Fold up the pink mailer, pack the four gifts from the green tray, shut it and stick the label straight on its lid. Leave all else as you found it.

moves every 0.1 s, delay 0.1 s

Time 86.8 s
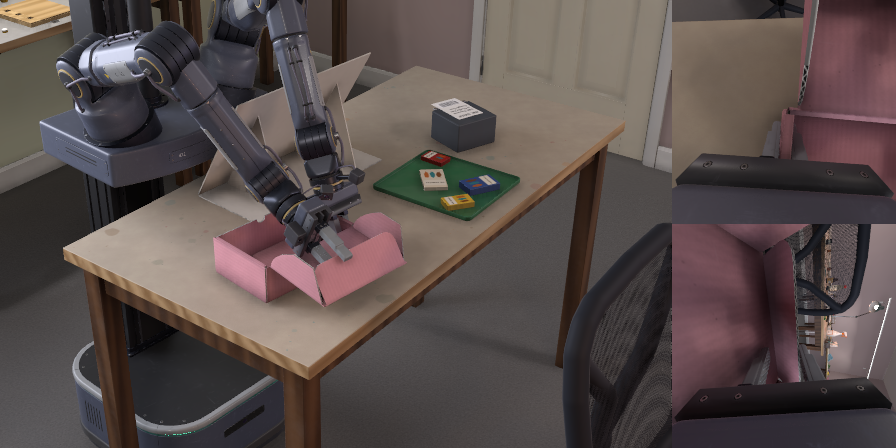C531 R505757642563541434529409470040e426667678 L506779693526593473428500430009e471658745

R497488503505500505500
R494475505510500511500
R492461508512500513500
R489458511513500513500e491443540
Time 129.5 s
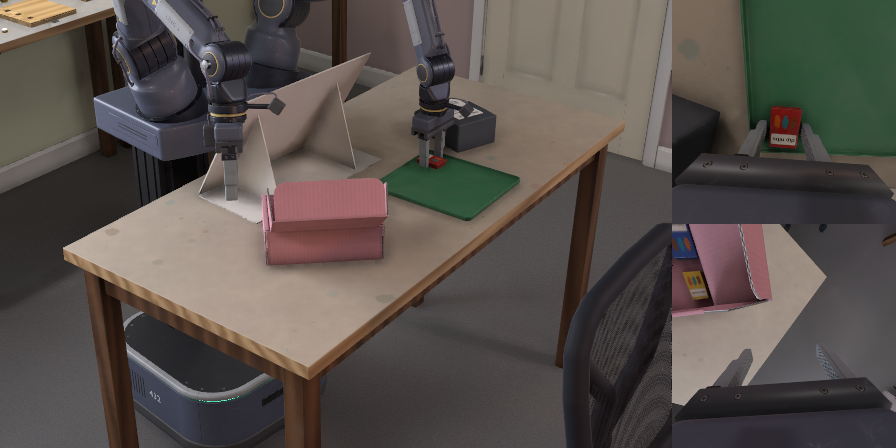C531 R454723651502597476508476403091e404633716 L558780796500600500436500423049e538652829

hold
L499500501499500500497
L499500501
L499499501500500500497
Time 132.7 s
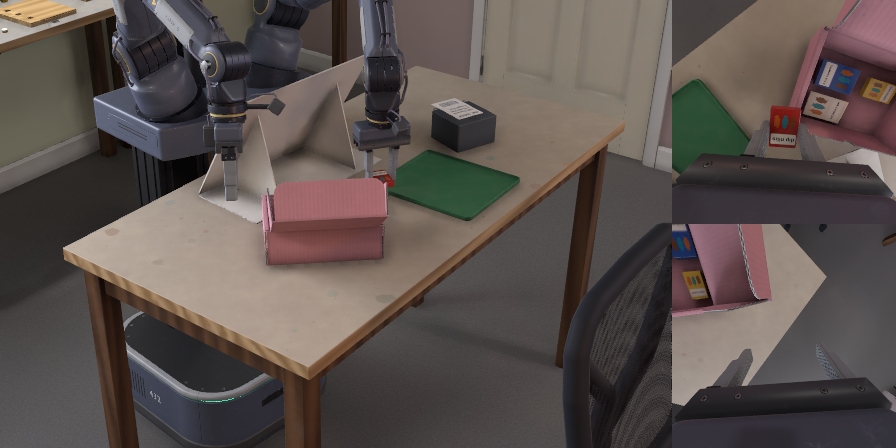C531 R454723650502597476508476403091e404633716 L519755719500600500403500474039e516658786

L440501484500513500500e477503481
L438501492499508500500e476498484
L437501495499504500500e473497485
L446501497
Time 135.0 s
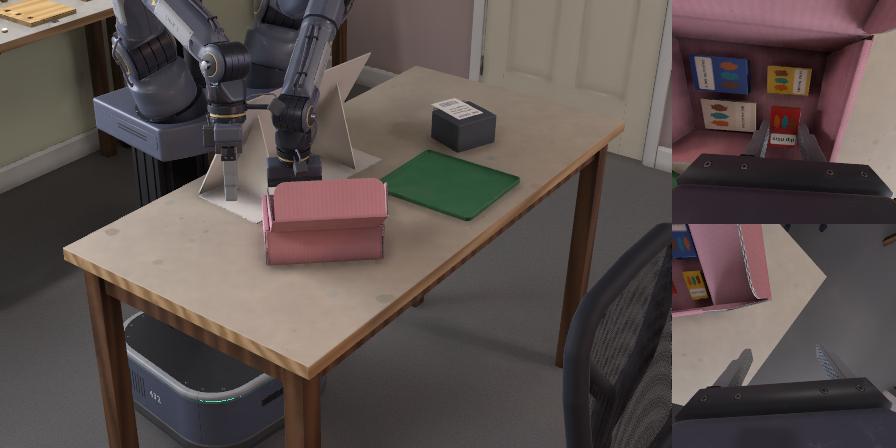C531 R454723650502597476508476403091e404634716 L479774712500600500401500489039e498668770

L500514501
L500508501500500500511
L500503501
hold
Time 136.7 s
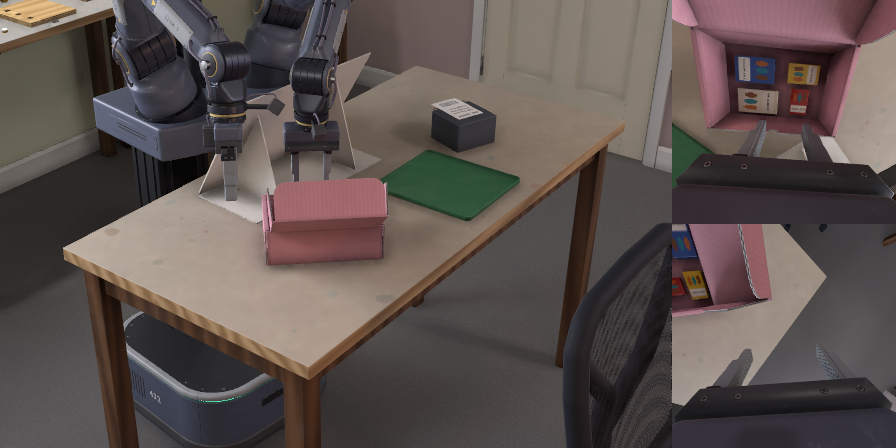C531 R455723651502597476508476403091e405633717 L493752717496600499401496489050e511654785

R550488539500499500500 L542501519499500507540
R550488539 L541500519499500506540
R551489539500499500500 L541501519499500506540
R551489538 L541501519499500506530
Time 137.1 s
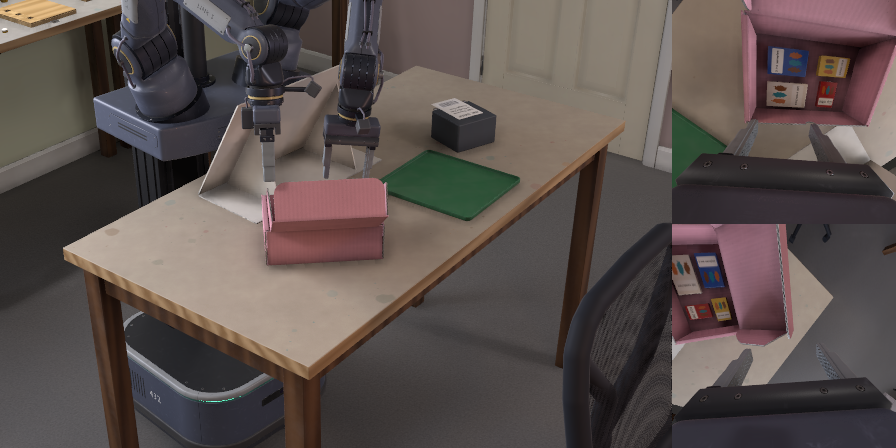C531 R476719666502597476509476403091e415632721 L510753724487599498401487489087e523656794

R552490537499499500500 L542501519499500507500
R551493531 L542501519499500507500
R541506504500499500500 L540506518499500506500
R528521476 L537512516499500506500
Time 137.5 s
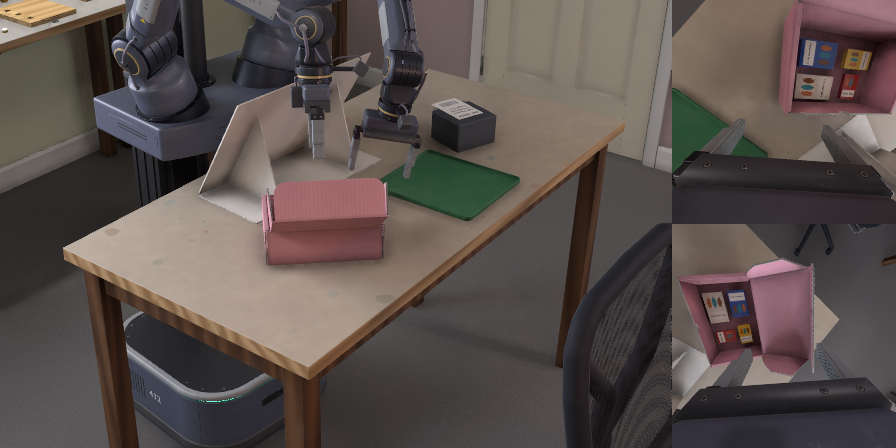C531 R497716679502597476510475404091e429636723 L528753731477597497403477490110e532661803

R513532467 L526525511e517527506
R504533475 L514535507
R499523486 L505535504
R499512494 L501528502
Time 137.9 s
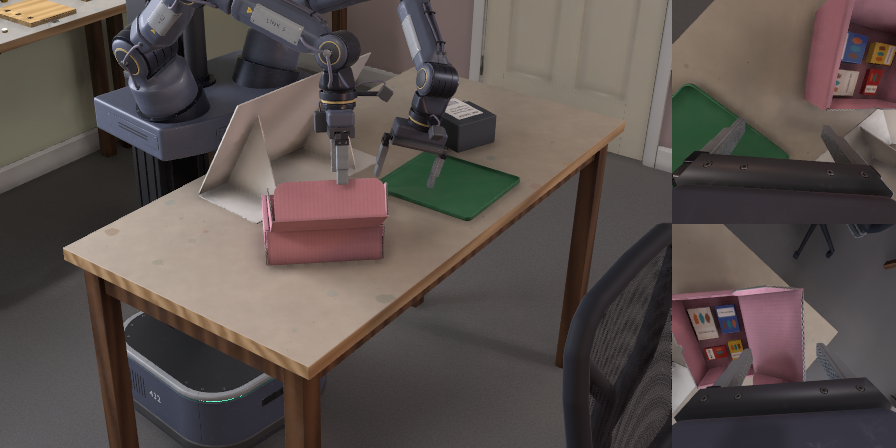C531 R503728667502597476511476403091e436646716 L538765735473596497404472490110e538671804

R499503499 L500516501
L500507501
hold
hold
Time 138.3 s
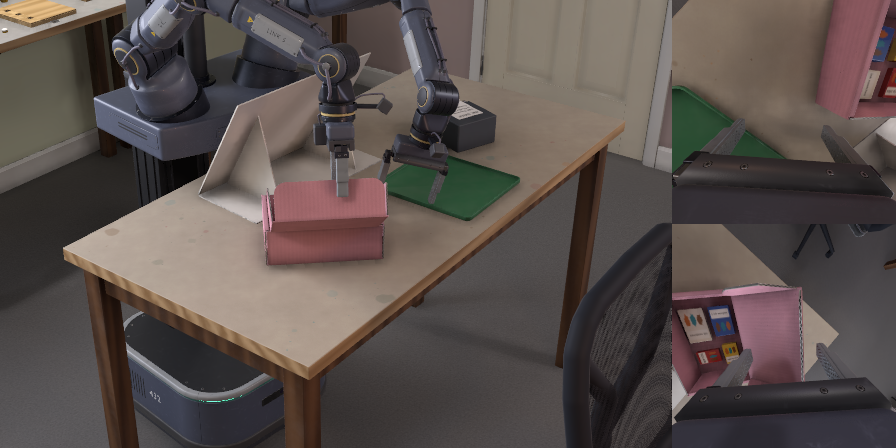C531 R503730666502597476511476403091e436646716 L538771735473596496404473490110e538673803

hold
hold
hold
L498499500
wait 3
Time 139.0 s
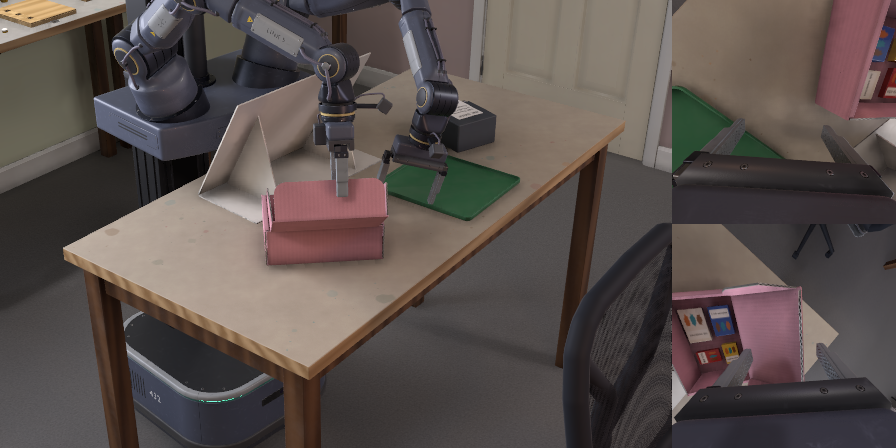C531 R503730666502597476511476403091e436646716 L538771735473596496404473490110e538673803

R499514497 L492504498
R499529493500500499500 L485509495501500501500
R499536492 L485509491
R499529496501500500500 L491505490
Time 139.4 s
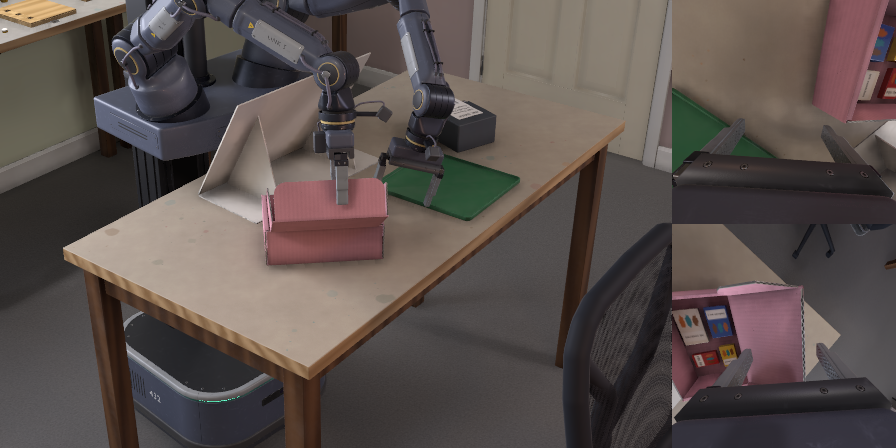C531 R503738664503597476510476403091e438651713 L534774734472596497405472490110e537675800

R499516505502500500500 L495501493
R498504512503500500500 L498499495
R497488520505500500500
R497476526507500501500
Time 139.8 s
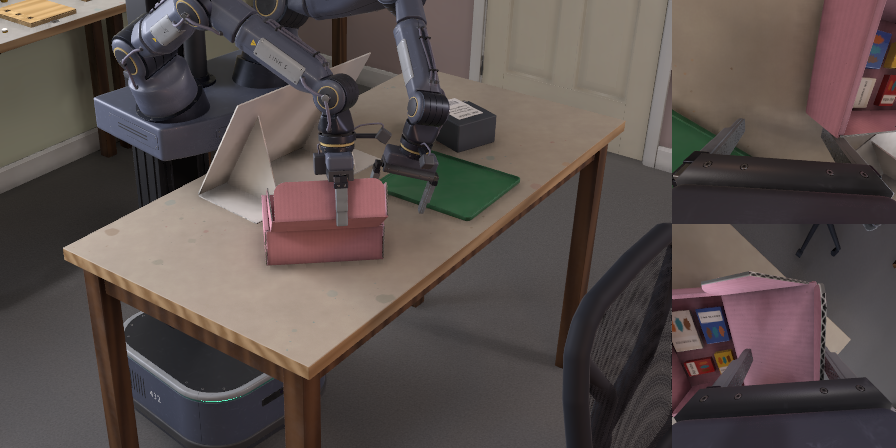C531 R502743666503598479510479403092e438651713 L532774731472596497405472490110e536676798

R496472531508500501500
R496474534508500501500
R495478536509500501500
R495480537510500501500
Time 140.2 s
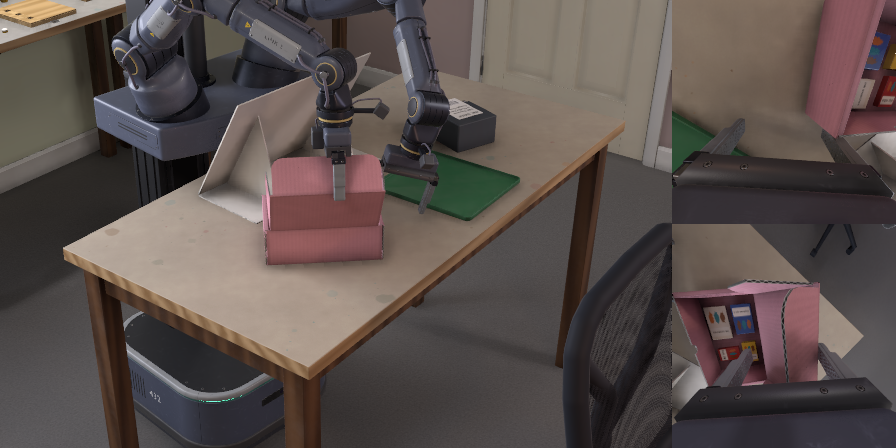C531 R501733679502599490510490401092e433644716 L532774730472596497405472490110e536676798

R495483539511500502500
R495487539511500502500
R495491539512500501500
R495494539512500501500
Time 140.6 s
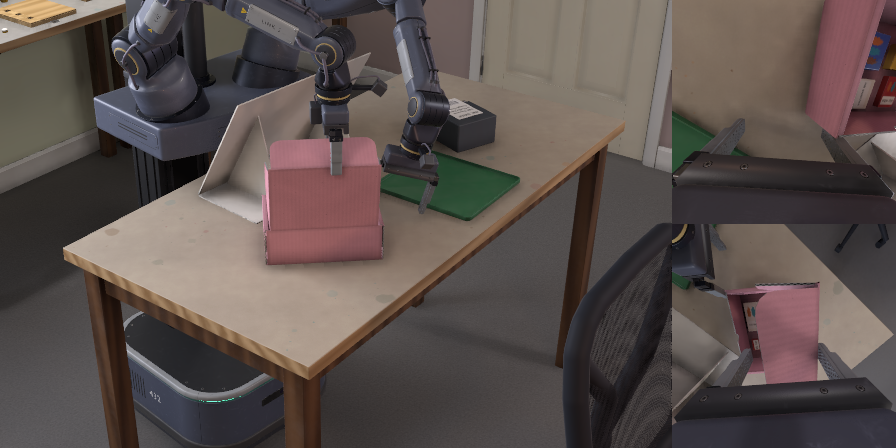C531 R499727694500600505510505401092e430640718 L532774730472596497405472490110e536676798

R495499539512500501500
R495503535511500501463
R497506519508500501500
R499507503
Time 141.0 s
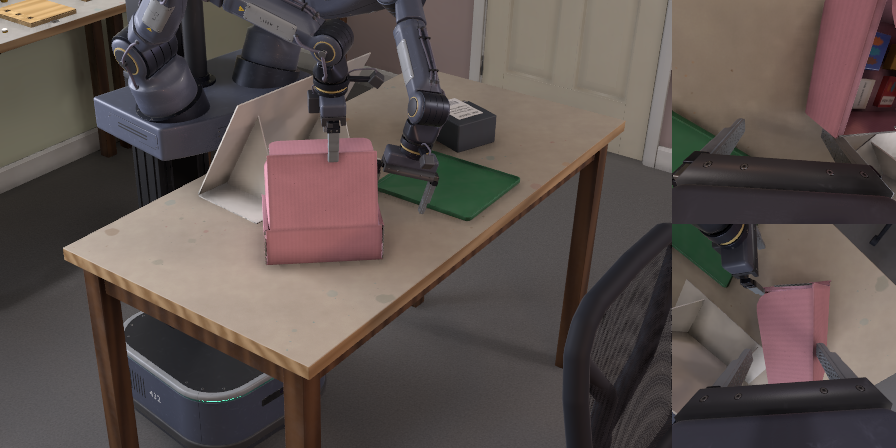C531 R498727709499598521510521403090e429640718 L532774730472596497405472490110e536676798

R499509497498500500500
R499511500493500499500
R499515505488500499500
R499520507485500498500e505493511
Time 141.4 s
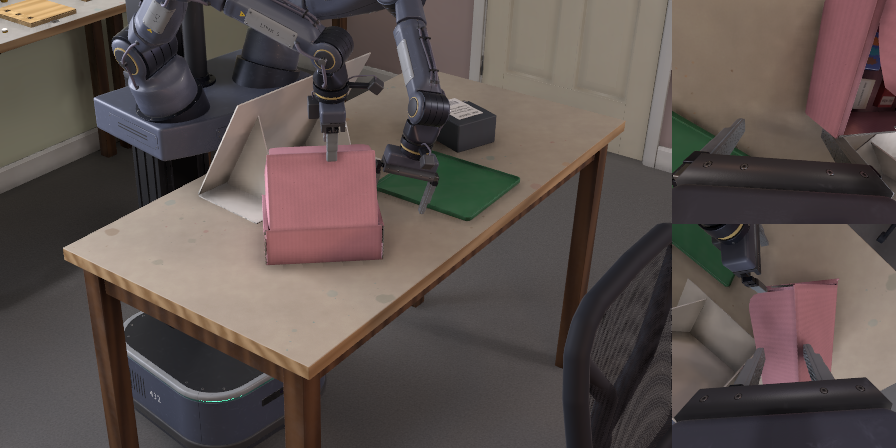C531 R498731709499599517510517402055e430639719 L532774730472596497405472490110e536676798

R499522505484500498500e507495511
R499523500485500498500e511497512
R499521497487500499500e513499511
R499518496488500499500
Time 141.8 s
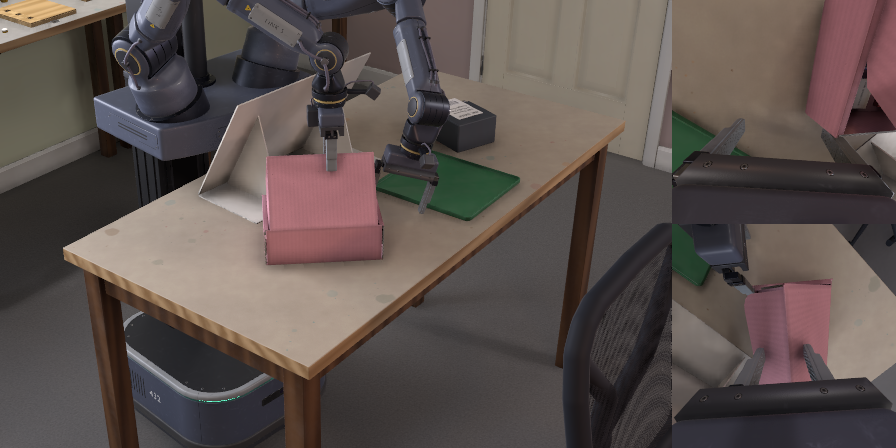C531 R498740710501600495510495401055e434638724 L532774731472596497405472490110e536676798

R499517500487500498500
R498516505484500498500
R498516509482500498500
R498516509482500498500
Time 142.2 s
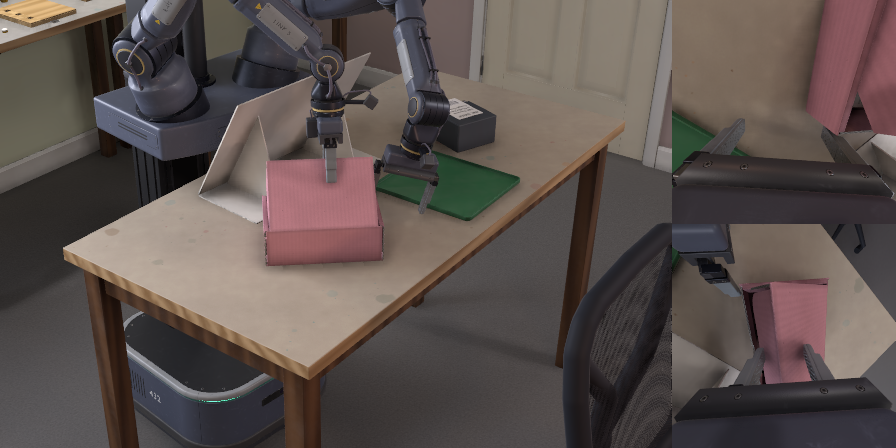C531 R498748711503597475510475404055e441636734 L532774730472596497405472490110e536676798

R498515509485500498500
R498514509490500499500
R498512509502500500500
R498508508511500502500
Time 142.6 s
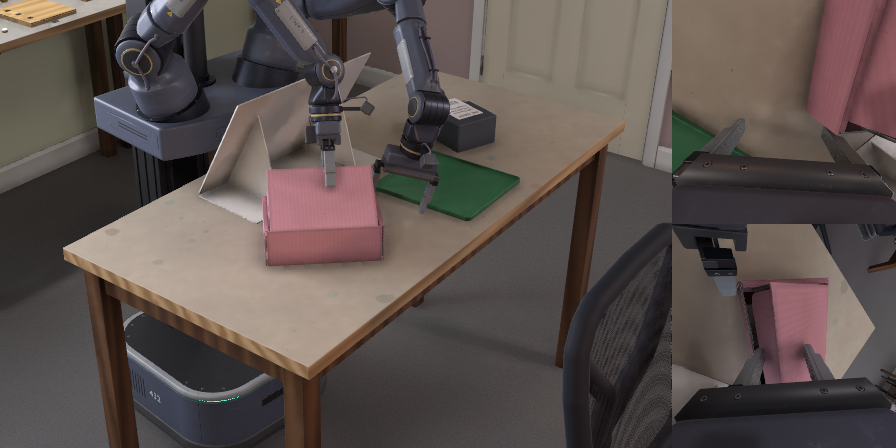C531 R497755715505592460509460409055e449637743 L533774731472596497405472490110e536676798

R498504504511500501500
hold
hold
R499499501
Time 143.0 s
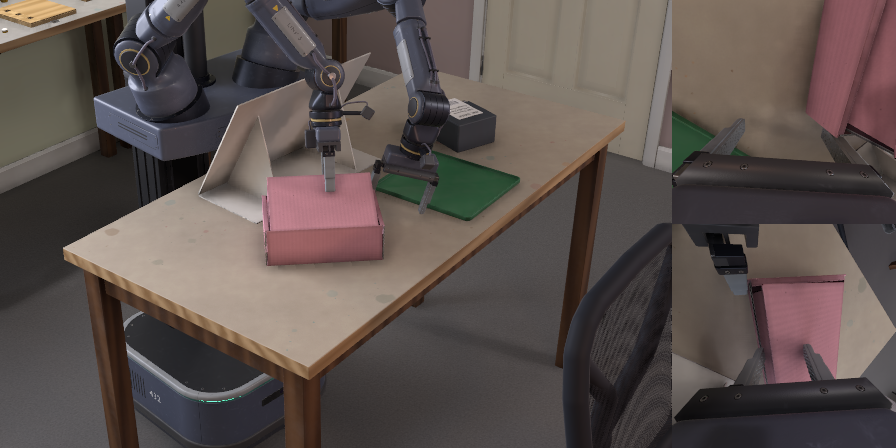C531 R497756716504595469510469406055e447638738 L532774730472596497405472490110e536676798

hold
R499500502502500500513
R499502507508500501500
R498504511514500502500
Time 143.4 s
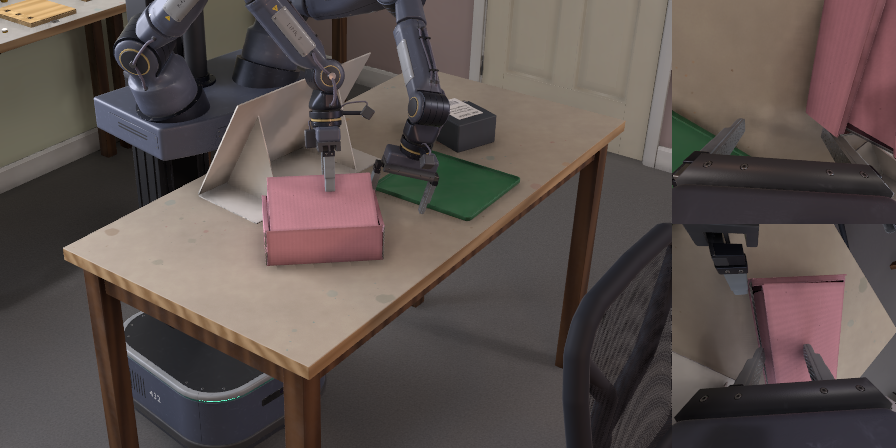C531 R497756716504596471510470405056e446638735 L532774731472596497405472490110e536676798

R498505509517500502500
R498505507519500502500
R499505505518500502500
R499506504516500501500
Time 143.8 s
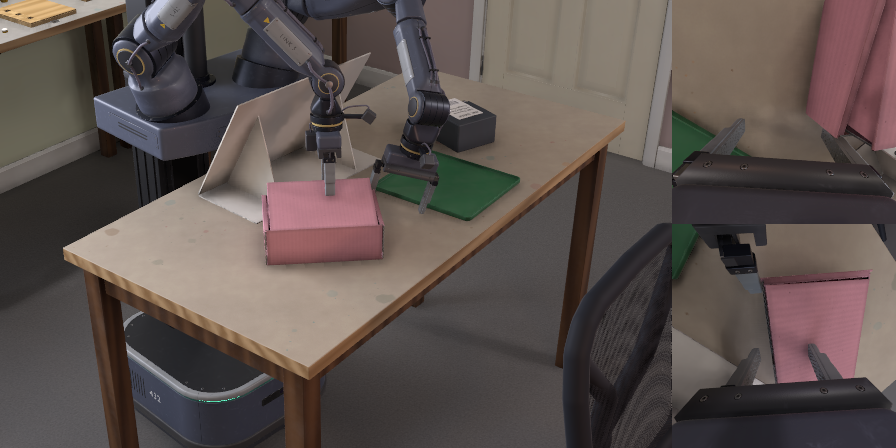C531 R497758720501600494510494401068e441644722 L532774731472596497405472490110e536676798

R499506503512500501500
R499507503508500501500
R499507503504500501500
R499507503
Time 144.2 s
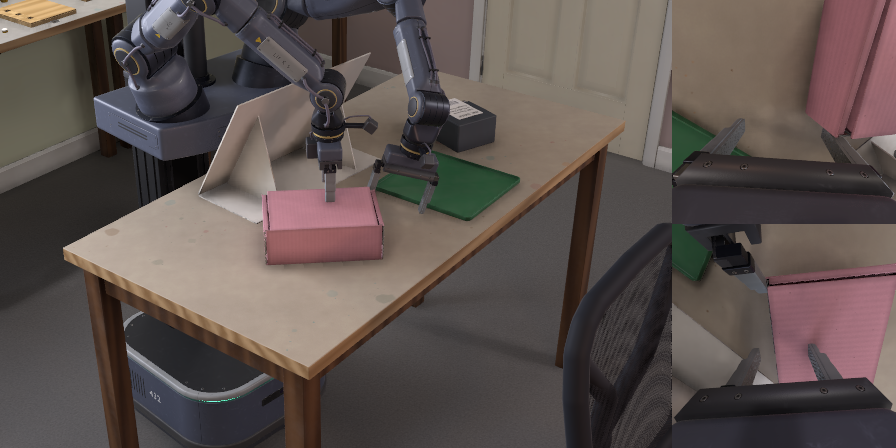C531 R497760720500600509510509401068e439648717 L532774731472596497405472490110e536676798

hold
hold
hold
R499501502 L505477512
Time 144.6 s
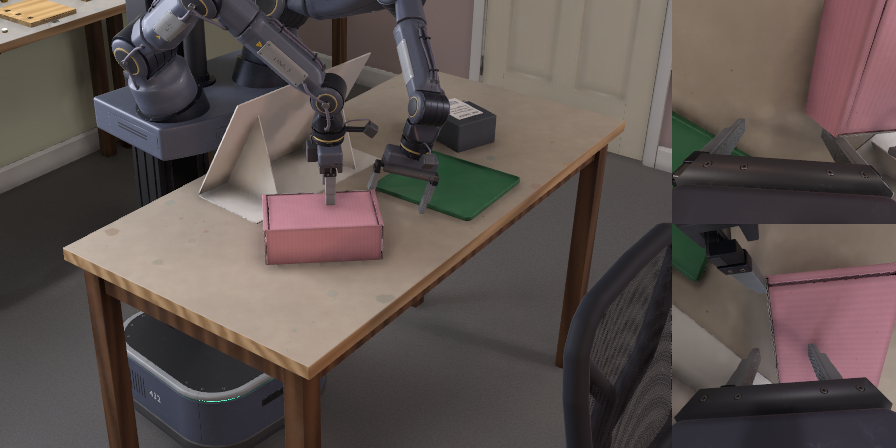C531 R497761720499600509510509401068e440649717 L532774731472596497405472490110e536676798

R499500502 L511456525500500499500
R499498502 L516450539498501495500
L517461547497504490460
R499498500 L523468550494507482460e492451548
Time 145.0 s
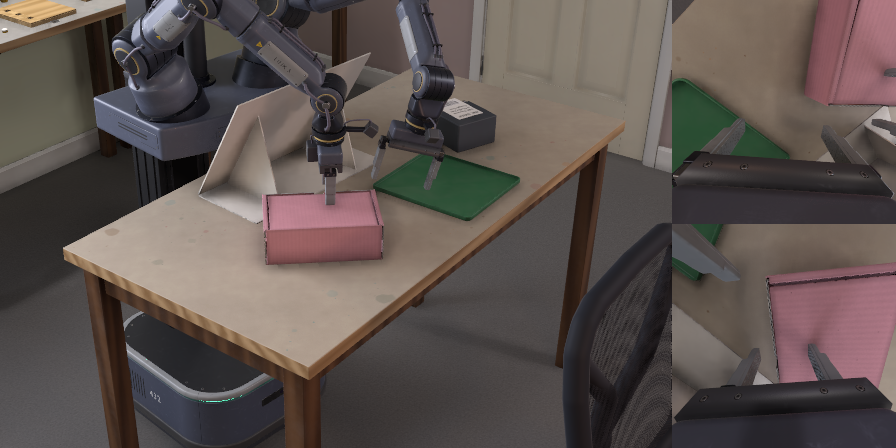C531 R497761721499599510510510401068e440649717 L539757744479598495403479493110e536658813

R499497500 L526472548492509475460e483449547
R499496500 L528472547491510471460e473449544
R498493500 L528471547491511469460e466451540
R498480499500505500500 L527472546491511470460e462458535
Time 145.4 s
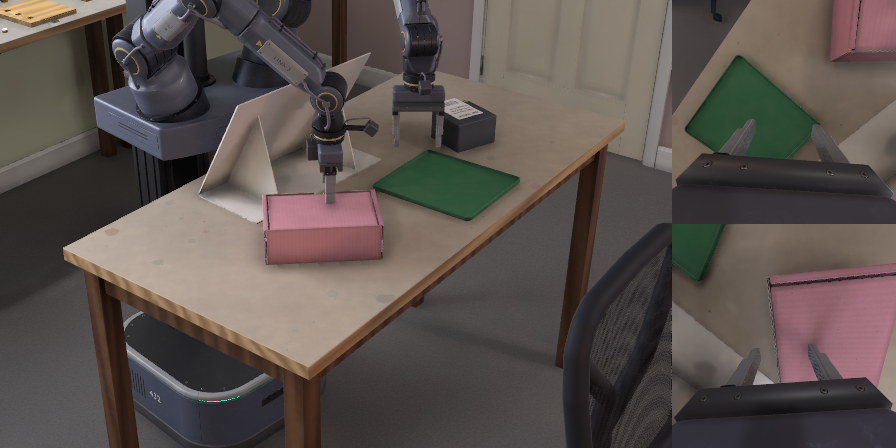C531 R497760721499599510510510401068e439648717 L549747761511598484401512505070e527637832

R497467498499510500468 L524473543491510472460e459463525
R497469498499513500500 L518478533493508478500e464472512
R497479498499513501500 L512483525495506484500
R497489497500513501500 L509488520496505488500
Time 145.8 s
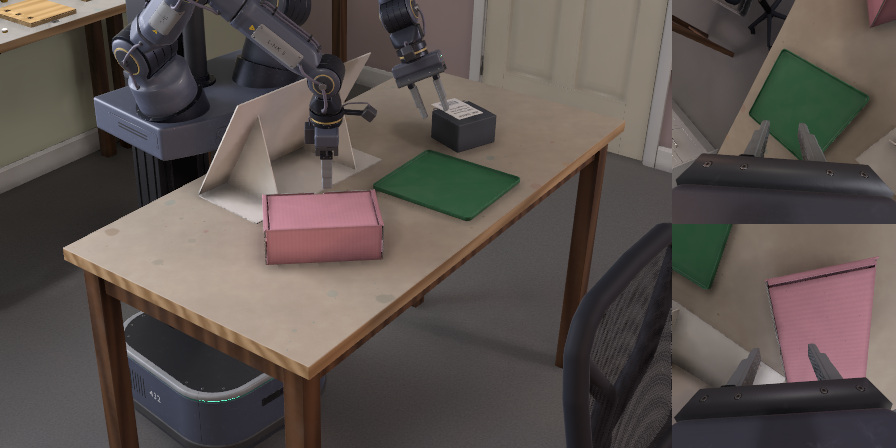C531 R496749720500600509496509400064e434641720 L558737777541586470413547514030e512625840

R497490497499513501500 L510489519496505488500
R496490498499512500500 L509489519496504488500
R496491498499511500500 L508490517496504490500
R496494497500509500500 L506493514497504492500
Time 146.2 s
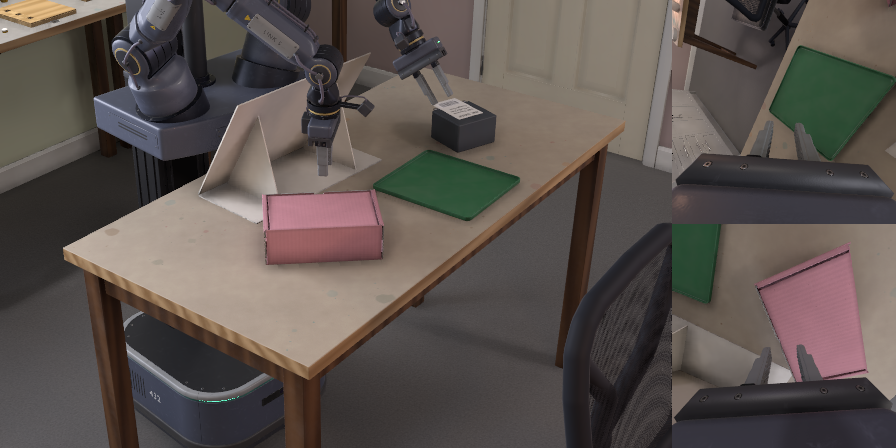C531 R495745719501600508479508403036e432638722 L562733785552576462422561516030e511625850

R496495497500507501500 L504496511498504494500
R496496496500507501500 L503497511498504495500
R496495496499508500500 L502498512497505495500e504507522
R495495497499507500500 L503497512497504495500e506510527
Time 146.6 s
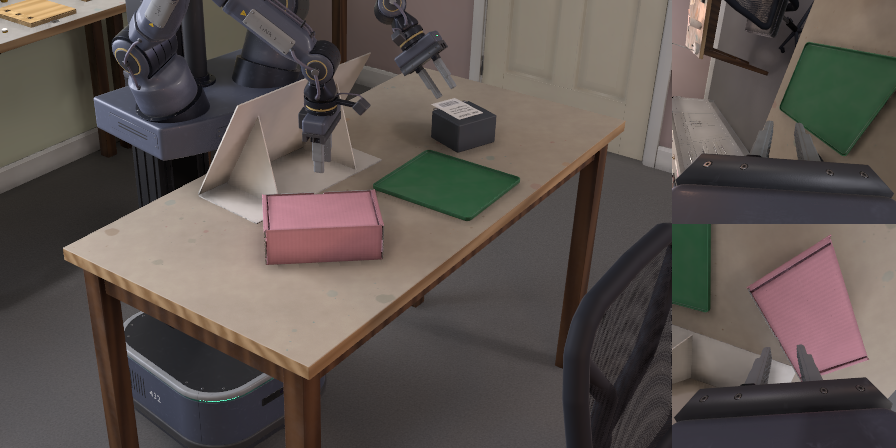C531 R494743717501600508468508406036e431637723 L564732790556571456428567518030e512627858

R496495498499507500500 L503498512498504495500e508514531
R496496497500507500500 L502499511498504495500e509519537
R496496496500507500500 L502498513497505495500e508525546
R495497495499508501500 L502498515497506497500e504530554
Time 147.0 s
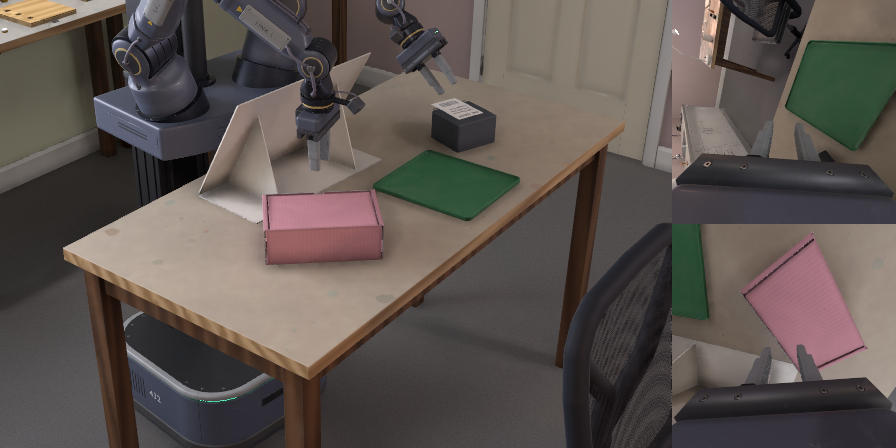C531 R492741716502600507458507410036e429635724 L566732794557565450434573520030e515634873

R494497495499509501500 L502500517496508498500e499534555
R493498495499510500500 L501502518496509499500e494534551
R493498494500510500500 L500503518496510499500e490531545
R493498494500510500500 L500503517497510499500e488527537
